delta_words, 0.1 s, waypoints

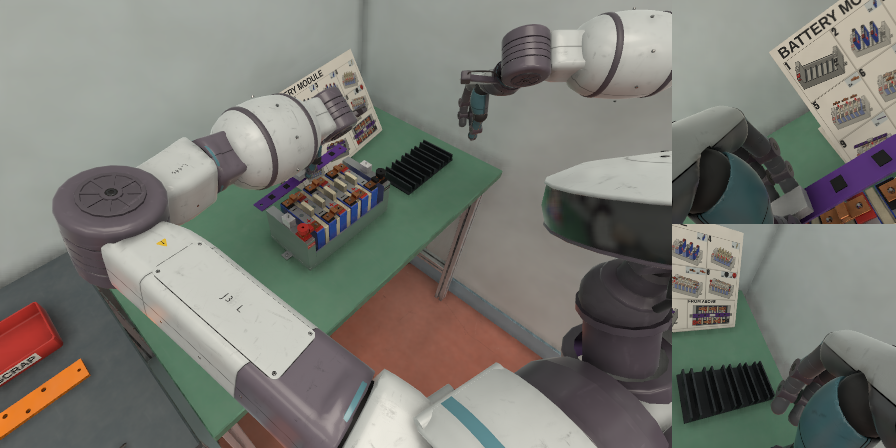R 317 551 798, 0 100 -1, 2 1 100, 31, tips 21 32 154, 34 84 155, 9 84 155. L -97 646 760, -3 100 2, 75 3 -66, 18, tips 21 -38 152, 34 -76 154, 8 -77 154. Base. Camera 850, -1 75 66, 100 2 0

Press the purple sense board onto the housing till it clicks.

R right 0 cw 1 open 1t500500500i500500500m500500500 L right 50 down 5 near 5 cw 2 close 14t503473490i498514495m499513495 B500500500
